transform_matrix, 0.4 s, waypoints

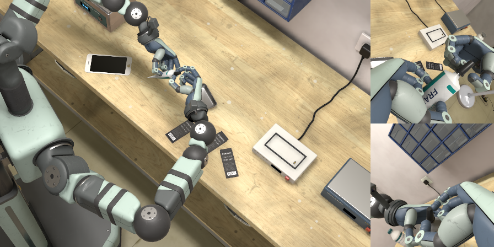R 469 -121 321, -35 93 7, 93 35 -12, 11, tips 14 23 90, 14 56 92, 6 36 62, -8 34 56. L 453 -103 279, -47 -84 -27, -78 25 58, 19, tips 13 -17 91, 15 -58 92, 5 -38 53, -8 -36 46. Camera -31 -900 1794, 26 38 -89, 85 -52 3
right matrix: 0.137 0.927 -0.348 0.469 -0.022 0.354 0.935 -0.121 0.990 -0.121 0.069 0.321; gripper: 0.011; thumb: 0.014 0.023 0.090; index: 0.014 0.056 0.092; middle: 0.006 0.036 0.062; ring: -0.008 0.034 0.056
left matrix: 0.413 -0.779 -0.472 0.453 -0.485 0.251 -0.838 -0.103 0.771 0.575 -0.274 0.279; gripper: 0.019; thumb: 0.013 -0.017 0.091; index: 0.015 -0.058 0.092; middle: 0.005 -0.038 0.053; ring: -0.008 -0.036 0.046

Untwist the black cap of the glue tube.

right matrix: 0.137 0.927 -0.348 0.470 -0.022 0.354 0.935 -0.119 0.990 -0.121 0.069 0.321; gripper: 0.005; thumb: 0.015 0.028 0.090; index: 0.015 0.051 0.092; middle: 0.006 0.036 0.063; ring: -0.008 0.034 0.055
left matrix: 0.419 -0.773 -0.477 0.453 -0.486 0.253 -0.837 -0.103 0.767 0.582 -0.269 0.279; gripper: 0.004; thumb: 0.013 -0.023 0.088; index: 0.016 -0.049 0.088; ring: -0.008 -0.035 0.048
